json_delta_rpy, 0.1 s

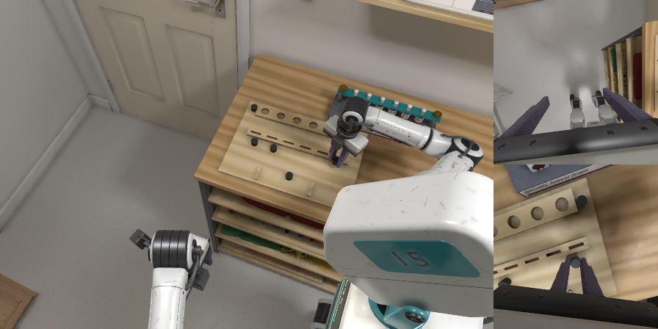R 237 -510 47, 1 0 -100, -91 42 -1, 22. L 432 86 306, 0 0 -100, 0 -100 0, 128. Base. Camera 247 234 1172, 19 -47 -86, -93 -38 0

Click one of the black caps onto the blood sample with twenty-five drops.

{"right": {"position": {"x": -10.9, "y": -17.4, "z": 6.9}, "rotation": {"roll": 0.1, "pitch": 0.2, "yaw": 3.9}, "grip": 0.00}}
